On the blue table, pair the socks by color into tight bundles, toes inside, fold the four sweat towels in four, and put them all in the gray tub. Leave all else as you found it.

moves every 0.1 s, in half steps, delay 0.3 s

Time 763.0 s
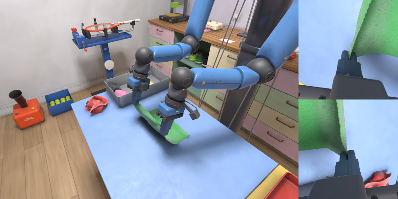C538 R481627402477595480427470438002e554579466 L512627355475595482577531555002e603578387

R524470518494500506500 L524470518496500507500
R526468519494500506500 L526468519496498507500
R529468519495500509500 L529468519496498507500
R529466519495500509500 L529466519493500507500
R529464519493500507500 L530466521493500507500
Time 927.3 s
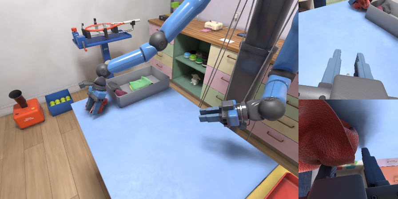C538 R419648412463584461572500431030e512572461 L549617369412538529531500595027e651600415

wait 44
R500500500500500500490
R500500500500500500490
R500498500499500501490
hold
R501500501500500500490
hold
hold
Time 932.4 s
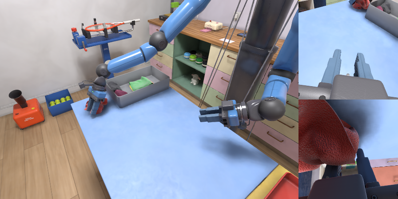C538 R419648412462584461572500431020e512573462 L549617369412538529531500595027e651600415

hold
R500498500500500500493
R500498500500500500493
hold
hold
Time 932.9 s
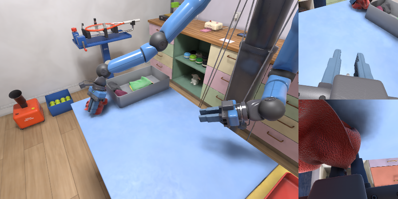C538 R419648412463584461572500431007e512573462 L549617369412538529531500595027e651600415

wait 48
R501496499 L500496500
R501484499e500484500 L500482500e499484499
R500466500e500466500 L500466500e499466499
R500452500e503462500 L500454500e499458499
R501450501e506466503 L501450501e499460499
R501456501e504464501 L501454501e499460499
R501460501e500462500 L500460500e500460500
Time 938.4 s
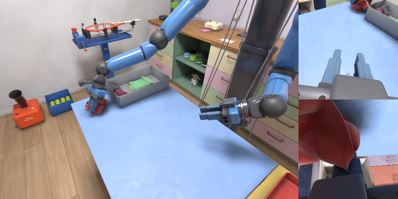C538 R419642412462584461572500431007e513567462 L549611369412538529531500595027e651594415

R500464500e500460500 L500464500e500460500
R500468500e496458499 L500468500e500462500
R500482500e494462497 L500482500e500468500
R500494500e496480499
hold
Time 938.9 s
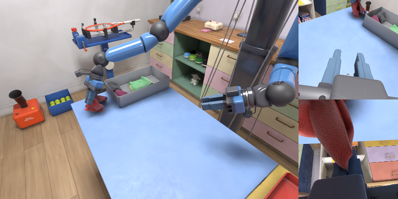C538 R419631412463584461572500431007e513557462 L549600369412538529531500595027e651583415

hold
hold
hold
hold
R503478497497500503500
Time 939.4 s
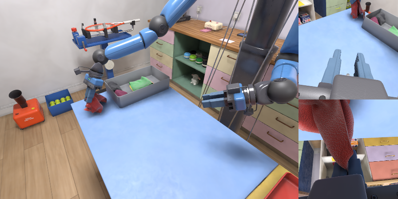C538 R419629412463584461572500431007e512554462 L549598369412538529531500595027e651581415

R504458496493498507500
R508446497490496510500
R508438497490496513500
R508432494490498513500
R508428491488498513500
R510430490488496513500
